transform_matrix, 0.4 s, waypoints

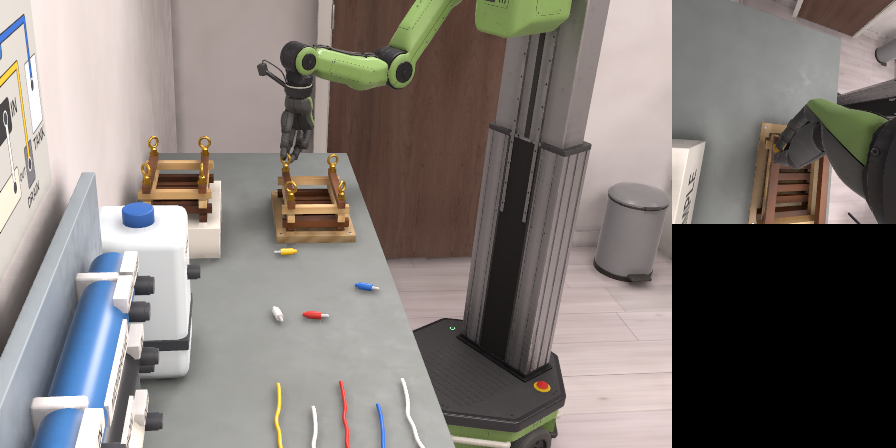R 600 -162 127, 50 33 -80, -67 -44 -60, 6, tips 15 35 126, 21 54 125, 3 56 128, -10 40 66. Base. Camera 1580 1264 784, -56 -70 -43, -79 61 5
matrix: 0.548 -0.670 0.501 0.600 -0.837 -0.436 0.331 -0.162 -0.004 -0.601 -0.799 0.127; gripper: 0.006; thumb: 0.015 0.035 0.126; index: 0.021 0.054 0.125; middle: 0.003 0.056 0.128; ring: -0.010 0.040 0.066
base: 0.000 0.000 0.000

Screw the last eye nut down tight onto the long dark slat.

matrix: 0.193 -0.786 0.587 0.599 -0.981 -0.137 0.138 -0.159 -0.028 -0.602 -0.798 0.127; gripper: 0.000; thumb: 0.014 0.052 0.120; index: 0.020 0.047 0.123; middle: 0.004 0.048 0.124; ring: -0.010 0.041 0.065
